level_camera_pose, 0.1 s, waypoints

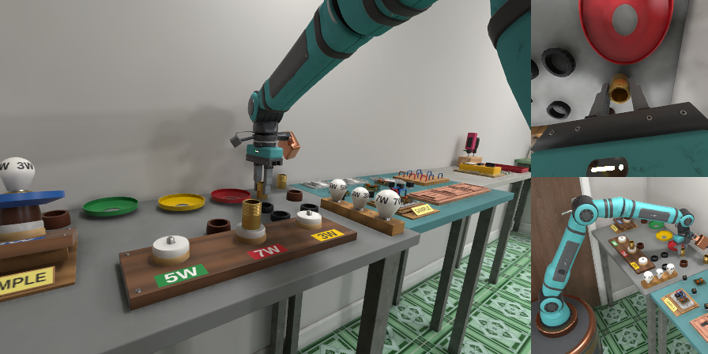R 1 191 736, 0 100 -1, -61 1 79, 32. Camera 978, 1 21 98, 100 -5 0
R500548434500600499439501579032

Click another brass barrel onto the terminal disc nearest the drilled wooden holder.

R500540432501600499440501580001
